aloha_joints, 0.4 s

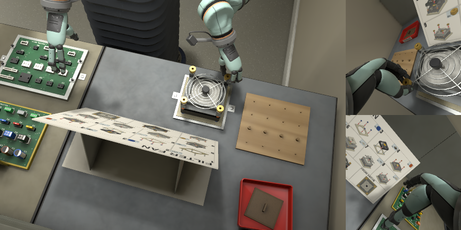R joints 122 25 -119 104 -126 59 -81, 461 16 245, 0 0 -100, 100 0 0, 81, tips 13 -10 103, 18 89 104, 3 90 105. L joints -8 40 -3 125 43 -116 106, 336 417 97, 0 1 -100, -62 -79 -1, 13, tips 14 -27 104, 20 -52 105, 5 -52 105. Torso joints 375. Base. Camera 841 386 933, -38 -10 -92, -25 97 0
[-0.136, 0.700, -0.052, 2.181, 0.754, -2.017, 1.850, 0.16, 0.014, -0.027, 0.104, 0.020, -0.052, 0.105, 0.005, -0.052, 0.105, 2.123, 0.436, -2.076, 1.815, -2.193, 1.026, -1.409, 1.00, 0.013, -0.010, 0.103, 0.018, 0.089, 0.104, 0.003, 0.090, 0.105, 0.375, 0.000, 0.000, 0.000]

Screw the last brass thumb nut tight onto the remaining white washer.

[-0.328, 1.199, -0.072, 2.097, 0.993, -0.949, 0.781, 0.00, 0.014, -0.038, 0.100, 0.019, -0.046, 0.103, 0.005, -0.046, 0.103, 2.121, 0.438, -2.078, 1.814, -2.193, 1.024, -1.411, 1.00, 0.013, -0.010, 0.103, 0.018, 0.089, 0.104, 0.003, 0.090, 0.105, 0.375, 0.000, 0.000, 0.000]
